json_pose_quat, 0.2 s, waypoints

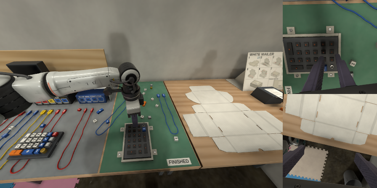R 257 -562 271, 0 0 -100, 0 -100 0, 128. L 433 -21 76, 0 -3 -100, 100 4 0, 28. Base. Head -8 39. Camera 155 -13 476, 77 -11 -63, -14 -99 0
{"right": {"position": [0.257, -0.562, 0.271], "rotation": [0.001, -1.000, 0.000, 0.000], "gripper": 0.128}, "left": {"position": [0.433, -0.021, 0.076], "rotation": [0.012, 0.694, 0.720, -0.012], "gripper": 0.028}, "base": [0.000, 0.000, 0.000], "head": [-0.145, 0.683]}

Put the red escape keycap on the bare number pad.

{"right": {"position": [0.257, -0.561, 0.271]}, "left": {"position": [0.490, 0.083, 0.088], "rotation": [0.041, 0.567, 0.822, -0.027]}}
